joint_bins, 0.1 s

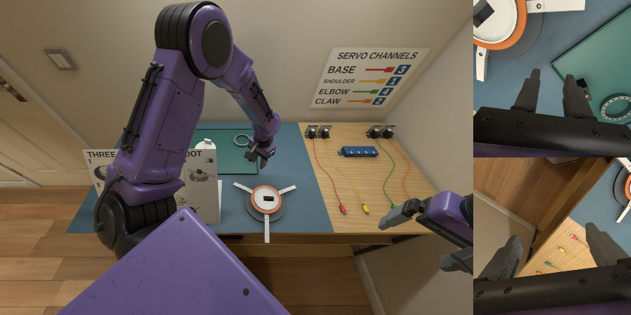R joints 148 42 53 119 100 94 -149, 398 -147 1116, 0 0 -100, 0 100 0, 94. L joints 139 11 2 107 -8 -38 15, 480 275 903, -1 0 -100, 8 100 0, 35. Torso joints 770. Base. Head 43 52. Camera 105 52 1479, 45 42 -79, 68 -73 0

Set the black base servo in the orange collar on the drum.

128 128 128 128 128 128 128 255 119 130 123 113 138 122 140 111 128 128 128 128 128 128
